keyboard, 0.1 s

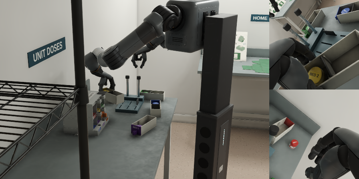R 27 567 2192, -9 100 0, -98 -8 20, 16, tips 17 30 123, 25 63 124, 6 63 124, -13 41 66. L -160 653 1943, -1 100 0, -71 -1 -71, 52, tips 17 -10 123, 26 -78 124, 6 -79 124, -13 -42 57. Base. Camera 771, 0 31 95, 100 0 0

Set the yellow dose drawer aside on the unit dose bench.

L> d18 s15 e4 x15
